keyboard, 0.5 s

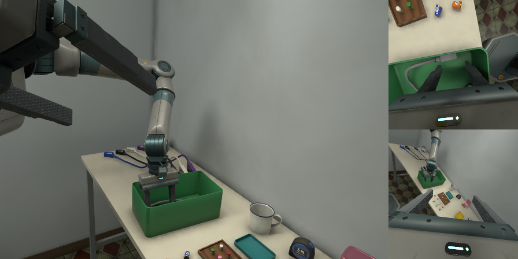R -113 77 341, 45 47 76, 87 -43 -25, 128. L -73 587 810, 11 99 -11, -89 5 -45, 74. Camera 627, 2 30 95, 100 -8 0

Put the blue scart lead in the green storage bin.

L> d6 r68 w14 q1 l1
